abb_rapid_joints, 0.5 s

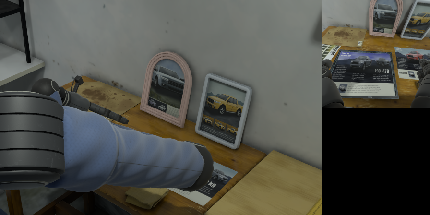R joints 44 38 -66 101 51 -98 134, 888 -332 137, 55 -50 -67, -66 -75 1, 152, tips 0 -119 157, 15 118 161, -15 118 160. Torso joints 765. Camera -600 -374 1064, 85 -10 -52, -11 -99 1
MoveAbsJ [44.2,38.3,-66.1,101.2,50.6,-98.4,133.6], vmax, fine, tool0;
g_MoveTo 152.3;
Set_thumb [0.0,-118.9,156.7];
Set_index [15.2,117.6,160.5];
Set_middle [-15.2,118.4,160.1];
Set_torso [764.7];

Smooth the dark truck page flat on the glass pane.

MoveAbsJ [30.9,40.5,-47.8,103.2,53.5,-92.8,120.7], vmax, fine, tool0;
Set_thumb [0.0,-118.6,157.3];
Set_index [15.2,118.2,160.4];
Set_middle [-15.2,118.8,160.3];
